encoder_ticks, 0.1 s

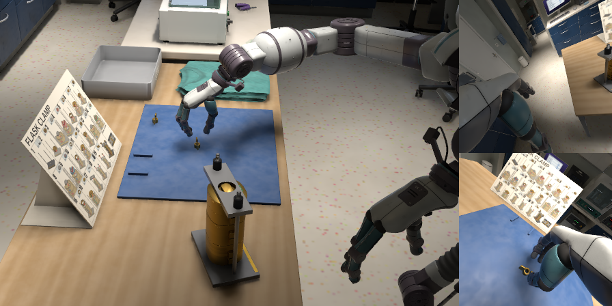R joints 97 60 -73 96 61 -58 34, 825 -354 77, 0 1 -100, 99 11 0, 34, tips 21 31 153, 34 85 154, 9 85 154. L joints 83 111 -38 136 81 -73 58, 476 491 323, 1 0 -100, -92 -39 -1, 119, tips 22 14 152, 30 -130 154, 6 -130 154. Torso joints 437. Base. Camera 792 1243 1019, -4 -84 -54, -100 2 4
3151,2732,1215,3140,2738,1392,2435,34,21,31,153,34,85,154,9,85,154,2987,3308,1614,3594,2967,1222,2707,119,22,14,152,30,-130,154,6,-130,154,437,0,0,2048

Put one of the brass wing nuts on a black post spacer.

3148,2733,1213,3141,2731,1395,2441,34,21,31,153,34,85,154,9,85,154,2987,3308,1614,3595,2967,1221,2707,119,22,14,152,30,-130,154,6,-130,154,437,0,0,2048
